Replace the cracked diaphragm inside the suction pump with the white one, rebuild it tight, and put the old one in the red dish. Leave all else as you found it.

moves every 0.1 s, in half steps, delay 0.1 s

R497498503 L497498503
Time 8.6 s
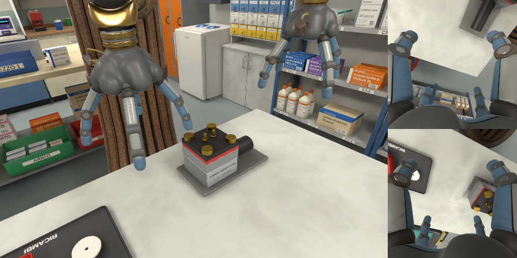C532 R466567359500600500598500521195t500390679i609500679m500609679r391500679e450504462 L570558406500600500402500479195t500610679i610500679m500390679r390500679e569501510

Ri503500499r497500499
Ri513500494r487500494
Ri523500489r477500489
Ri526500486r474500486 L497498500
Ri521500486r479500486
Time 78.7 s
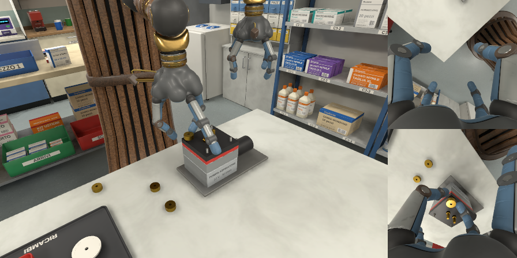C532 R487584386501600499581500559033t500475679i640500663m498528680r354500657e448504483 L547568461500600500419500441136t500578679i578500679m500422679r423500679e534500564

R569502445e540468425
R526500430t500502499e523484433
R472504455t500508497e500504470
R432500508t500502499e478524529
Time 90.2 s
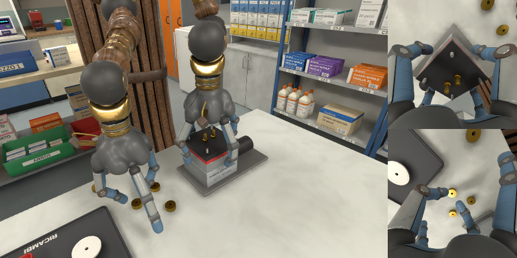C532 R457604352500600499581500559032t500474679i634500667m500526679r368500668e441512453 L506598381500600500419500442126t500573679i573500679m500427679r427500679e514537484

R497470503t500499500i510500492r487500490
R499484501i506500495
Ri504500497r497500497
Rr497500497
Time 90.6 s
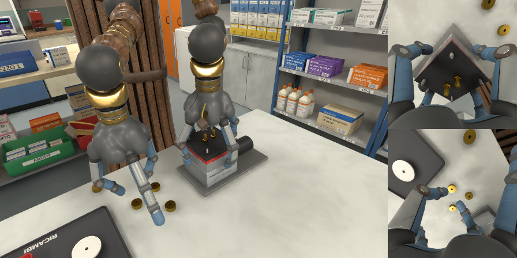C532 R457600352500600500581500559033t500473679i644500659m500526679r357500660e443511454 L506598381500600500419500442126t500573679i573500679m500427679r427500679e514537484

hold
Rr496500496 Lt500497500i497500500m500503500r503500500
Ri501500499 Lt500491500i491500500m500509500r509500500
Lt500488500i488500500m500512500r512500500
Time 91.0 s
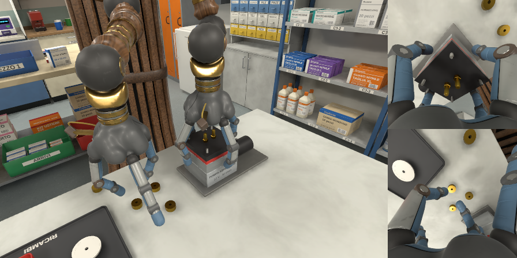C532 R457600352500600500581500559034t500473679i645500659m500526679r357500660e443511454 L506598381500600500419500442119t500569679i570500679m500430679r430500679e514537484

Rr497500497 Lt500488500i488500500m500512500r512500500
Ri502500498 Lt500498500i498500500m500502500r501500500
Lt500494499i490500499m500509499r508500499
Rr497500497 Lt500487497i479500496m500520496r519500496
Lt500481495i472500493m500527493r527500493
Lr525500493
Rr497500497 L497492503
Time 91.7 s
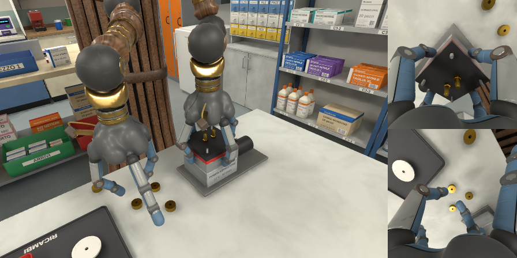C532 R457600352500600500581500559034t500473679i644500659m500526679r359500662e443511454 L506598381500600500419500442104t500562679i563500679m500438679r439500678e514537484

L497484503
Rr497500497 L497470503
Rr497500497 L498458504
Rr497500497 L497448503e510496488
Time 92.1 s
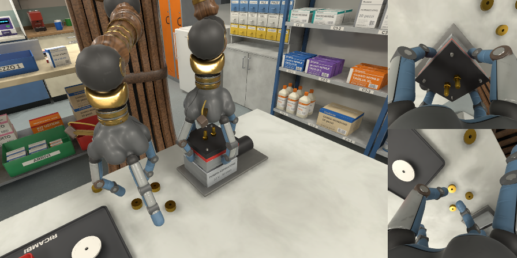C532 R457600352500600500581500559034t500473679i644500659m500526679r361500664e443511454 L506594381500600500419500442104t500562678i563500679m500438679r439500678e514537484

Rr497500497 L497434503e513496485
Rr496500496 L497434503e512496484
L497444503
Rr494500495 L497458503
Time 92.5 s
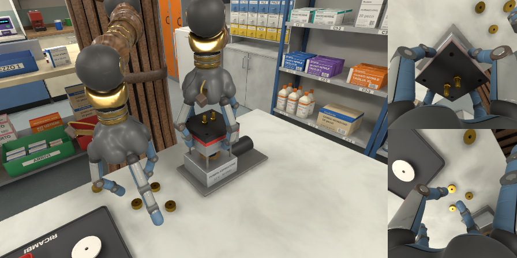C532 R457600352500600500581500559034t500473679i644500659m500526679r363500665e443511454 L506583381500600500419500442104t500562678i563500679m500438679r439500678e515537482

L500466503
L497478503
Rr495500496
Rr495500496
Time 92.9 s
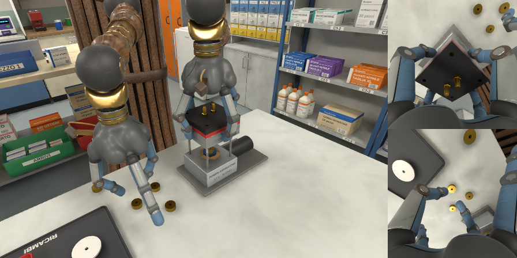C532 R457600352500600500581500559034t500473679i644500659m500526679r360500663e443511454 L506578381500600500419500442104t500562678i563500679m500438679r439500678e516536481

Rr495500496
Rr496500496 Lt500483496i473501493m501526493
Rr497500497
hold
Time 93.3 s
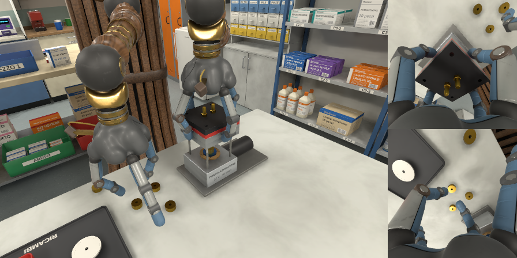C532 R457600352500600500581500559034t500473679i644500659m500526679r356500659e443511454 L506579381500600500419500442104t500562678i563500679m500438679r439500678e516536481

L498494504
hold
hold
hold
Ri502500498m500499500 L505490509
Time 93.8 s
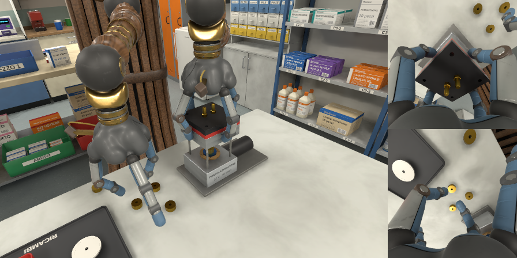C532 R457600352500600500581500559034t500473679i644500659m500526679r354500658e443511454 L506579381500600500419500442104t500562678i563500679m500438679r439500678e516537481

Rt500504499i501500499m500495498r502500502 L515488516
Rt500502500i502500498m500498500r499500500 L529488525
Rt500502499m500498499r500499500 L538488533e516498526
Rt500504498i500500499m500493497r503500502 L551490540e524494535
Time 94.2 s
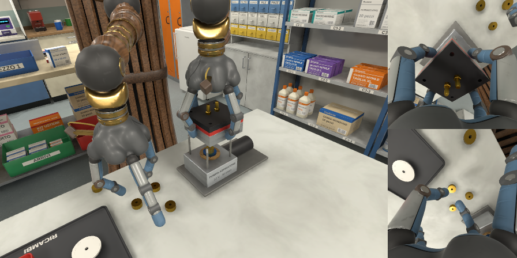C532 R457600352500600500581500559028t500476678i643500660m500524678r355500658e443511454 L509578383500600500419500442104t500562678i563500679m500438679r439500678e516537484

R500498503t500501500i503500497m500499500r501500500 L560492548e531492542
R511492509t500503499i502500498m500495498r499500499 L570494555e536488551
R525482518t500506497i499500500m500492496r501500500 L575498558e539484554
R537466526t500499501i505500495m500503502r494500494 L577508560e539482557
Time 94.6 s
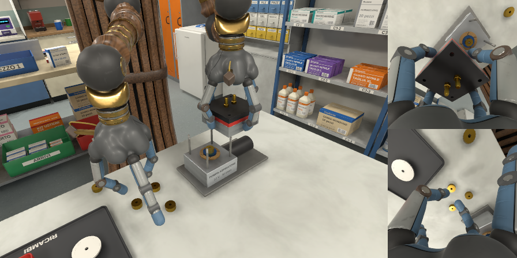C532 R459599353500600500581500559021t500478677i641500662m500519676r360500663e444510456 L525578395500600500419500442104t500562678i563500679m500438679r439500678e525534498

R547454530t500499501i506500495m500502501r494500495 L575520558e533482557
R552442533t500501500i505500496m500498499r495500496 L573532555e527482554
R558434536t500498501i508500493m500504502r492500493 L570538552e522482550
R559430538i504500496r496500496 L567540552e519482548
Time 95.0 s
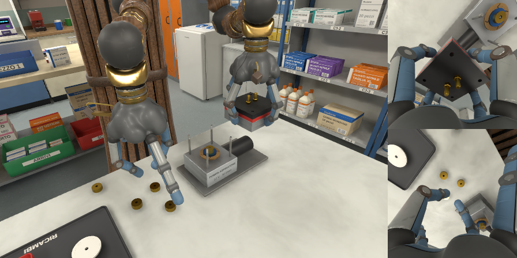C532 R470589360500600500581500559018t500480677i643500661m500518676r357500661e449505462 L542586407500600500419500442104t500562678i563500679m500438679r439500678e531530511

R559434538t500497502 L567542552e518482543
R565446541 L560550548e514484536
R575462546 L549556539e507490526
R580478549 L531556525e501496510
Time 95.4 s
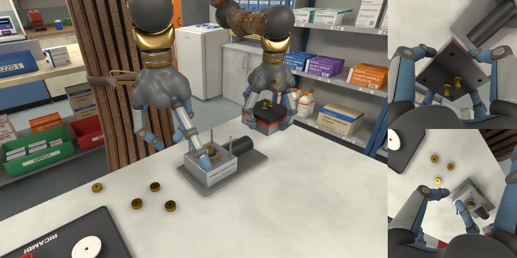C532 R485576368500600499581500559027t500477679i646500657m500523679r354500658e455499469 L556598417500600500419500442104t500562678i563500679m500438679r439500678e533527520

R579492550 L512554513e497502500
R566498542 L501544504e495504494
R552498533 L499532501e496504493
R539496524 L496518501m502526493r524501494e497502494
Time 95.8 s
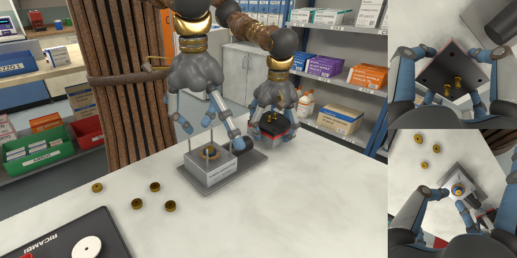C532 R501575377499600500581501559027t500477679i646500657m500523679r354500657e458495473 L560611420500600500419500441104t500562678i563500679m500438679r439500678e532527519

R523498517 L496508501e499502496
R509498510 Le502500496
hold
hold
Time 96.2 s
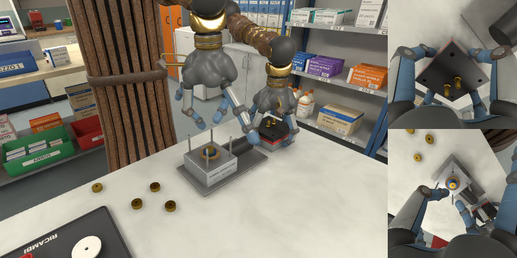C532 R506574380500600500581501559027t500477679i646500657m500523679r354500657e458494473 L560613420500600500419500442104t500562678i563500679m500438679r439500678e532527519

hold
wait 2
R494498503
hold
hold
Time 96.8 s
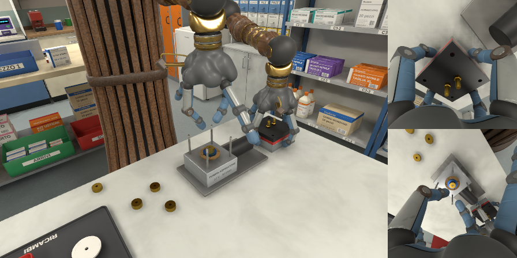C532 R506575380500600500581500559027t500477679i646500657m500523679r354500657e458494473 L560613420500600500419500442104t500562678i563500679m500438679r439500678e532527519

hold
R497510503 L499500501t500491499i486500498m501513498r512501498
R497522503 Lt500501500i500500501m500501500r501500500
R497540500 Li501500500m500499500r499500500
R497554500 Lt500501500i501500500m500498500r499500500
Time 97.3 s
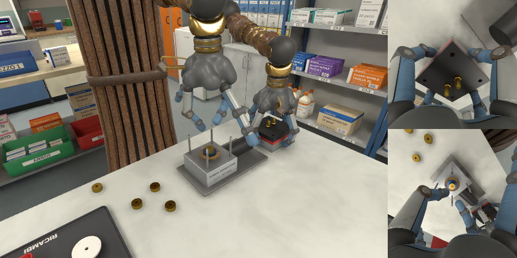C532 R506577381500600500581500559027t500477679i646500657m500523679r354500657e458495473 L560613420500600500419500442105t500563679i563500679m500438679r438500679e531527519

R499560501e491514484 Lt500501500i501500500m500498500r498500500
R499556501 Lt500502500i502500500m500498500r498500500
R497544503 L497498503t500509500i508500500m500492500r491500500
R497528500 Lt500510500i510500500m500490500r489500500
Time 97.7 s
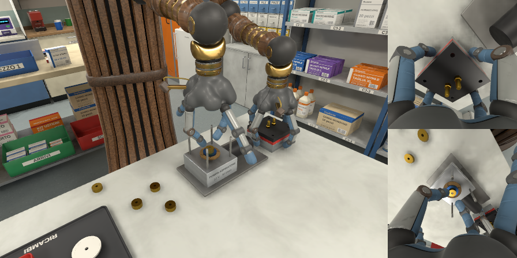C532 R506590380499600500581500559027t500477679i646500657m500523679r354500657e455498469 L560614419500600500419500442110t500565679i565500679m500435679r436500679e532528519

R502512476
R500502462
R469498499e497504508 Lr499500500
R446496550e482522569
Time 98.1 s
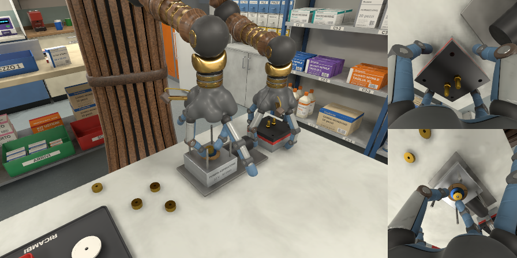C532 R506594376499600500581501559027t500477679i646500657m500523679r354500657e455499463 L560614420500600500419500442129t500574679i574500679m500426679r426500679e531528519

R476498568e484516566
R522504553m507495499e501498521 L497494506
R562502500501500501500m503498500e526474454 L497488500
R566498448e532462408 L499478499
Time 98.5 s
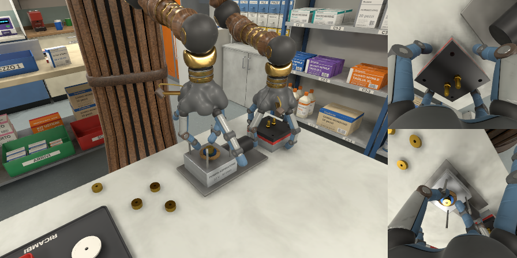C532 R504594386501600499581500559027t500477679i646500657m499524679r354500657e453501475 L559613420500600500419500442129t500575679i575500679m500426679r425500679e532527519

R521498432e516478423 L500462497
R468508453e496506472 L500448497
R430500507e480528543 L497434503
R428492558e471534584 L495426507
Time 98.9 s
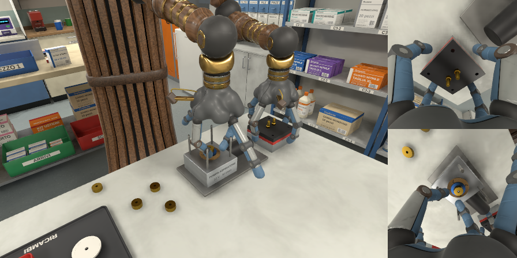C532 R507594375499600501581500558026t500477679i646500657m500523679r354500657e455499465 L560605419500600500419500442129t500575679i575500679m500426679r425500679e533527521

R474494573e482516566 L497424508
R522502550m507493497e503494519 L496428504
R564502496m502497498e527472453 L497436497
R567500443m501499500e529464408 L500446494
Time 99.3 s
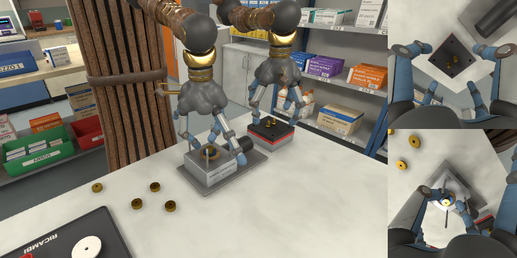C532 R506593387501600500581500559027t500477679i646500657m499523679r354500657e454499471 L559588420501600499419500441129t500575679i575500679m500426679r425500679e535525521

R523500430m501500500e515480424 L500458494
R468508453e496504472 L500474497
R430500507e480526543 L497484503
R428492561e472532585
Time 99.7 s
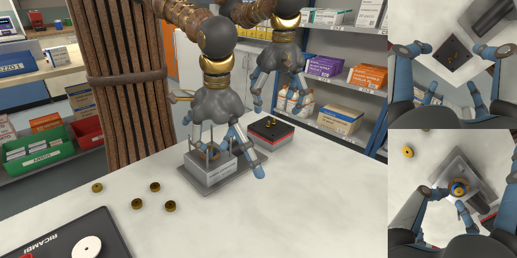C532 R508594375499600501581500558026t500477679i646500657m500523679r354500657e456497461 L560581419500600500419500442129t500575679i575500679m500426679r425500679e537525520

R474494573m503500500e482518566
R523504552m509496499e502496517
R564504496m503498500e525472453
R566500445m501499500e532462408
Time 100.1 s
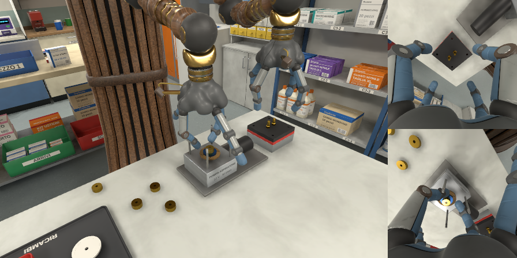C532 R506594387501600500581500559027t500477679i646500657m499524679r354500657e454499471 L559580421501600500419500441129t500575679i575500679m500426679r425500679e537524520

R521500432
R469508455
R430500507
R428492558e474532584
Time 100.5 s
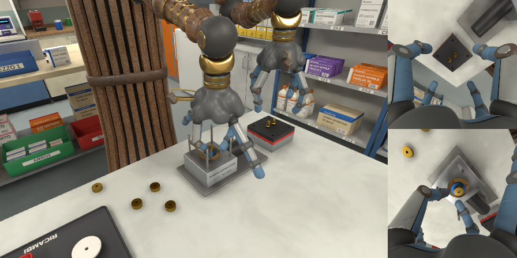C532 R507594375499600501581500558027t500477679i646500657m500523679r354500657e454500465 L560581419500600500419500442129t500575679i575500679m500426679r425500679e537524520

R474494573e486512567
R523502552m508493498e505492520
R564502496m504497499e525472453
R567500443m502499500e531464406
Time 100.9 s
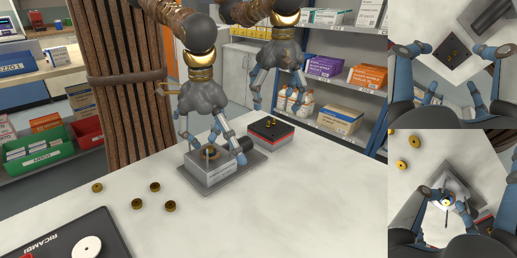C532 R504593387501600500581500559027t500477679i646500657m499524679r354500657e453501475 L559580420501600500419500441129t500575679i575500679m500426679r425500679e537524521

R523500430e515480424
R468508453e496506472
R430500507e480526543
R430494559m499500500e472532585
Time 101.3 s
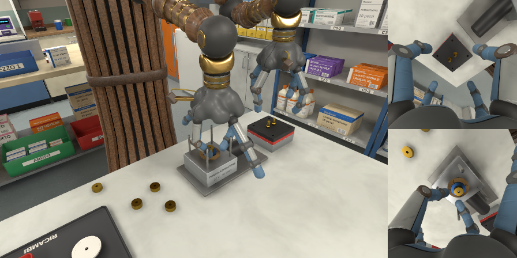C532 R508594375499600501581500558027t500477679i646500657m501523679r354500657e456497461 L560581419500600500419500442129t500575679i575500679m500426679r425500679e537525520

R474494573m503499499e484516566
R523502552m508493497e501496518
R564502496m504497498e525472453
R566502445m501499500e532462408
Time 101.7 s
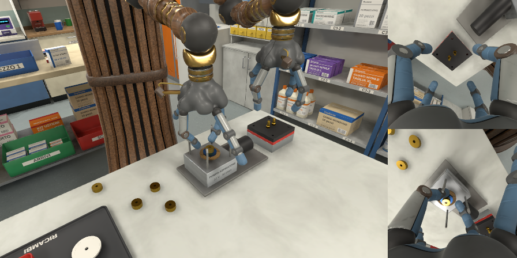C532 R504593387501600500581500559027t500477679i646500657m499524679r354500657e453501475 L559580421501600500419500441129t500575679i575500679m500426679r425500679e537525521

R523500430
R469508452
R430500507
R428494561e472532585
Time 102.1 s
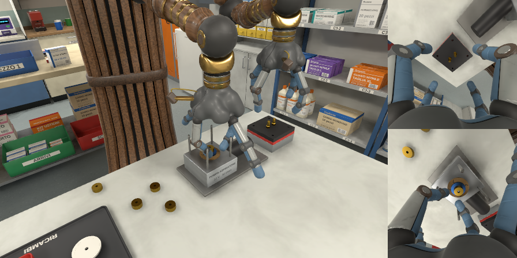C532 R507594374499600501581500558027t500477679i646500657m500523679r354500657e455499465 L560581419500600500419500442129t500575679i575500679m500426679r425500679e537525520

R474494573e486512567
R523502552m509493498e503494519
R564502496m504497499e525474453
R567500443m502499499e531462406
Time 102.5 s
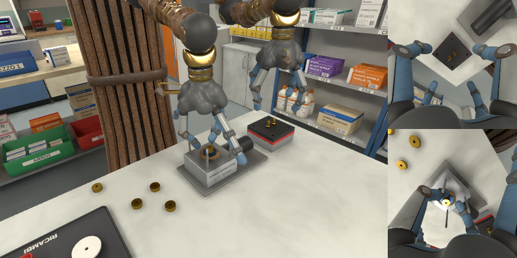C532 R504593387501600500581500559027t500477679i646500657m499524679r354500657e453501475 L559580421501600500419500441129t500575679i575500679m500426679r425500679e537524521

R523500430m501500500e516478423
R468508453e496506472
R430500507e480528543
R430494559e472532585
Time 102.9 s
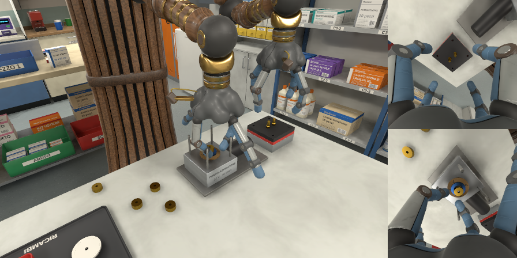C532 R507594374499600501581500558027t500477679i646500657m500523679r354500657e455499465 L560581418500600500419500442129t500575679i575500679m500426679r425500679e537525520

R474494573e484516566
R523500552m508492497e503494519
R564502496m504496498e525472453
R566502445m502499499e531464406
